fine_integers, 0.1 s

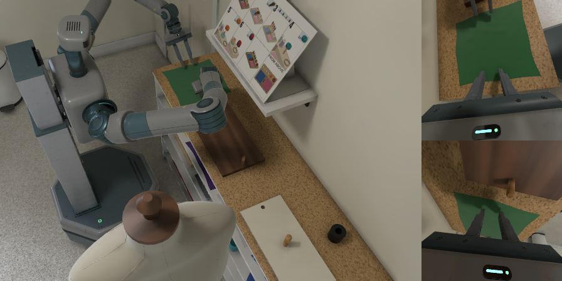R 572 -78 33, 17 46 -87, -98 4 -17, 40. L 582 140 33, 13 -48 -87, -98 5 -18, 40. Base. Camera -31 -1242 1357, 30 53 -79, 89 -45 3
57211,-7833,3330,-18802,18788,2892,4021,58189,14039,3280,19055,-20953,6700,3961,0,0,0

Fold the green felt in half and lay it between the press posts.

57229,-7784,3241,-18705,18948,3090,4021,58211,14103,3186,19034,-20817,6496,3961,11,-4,0
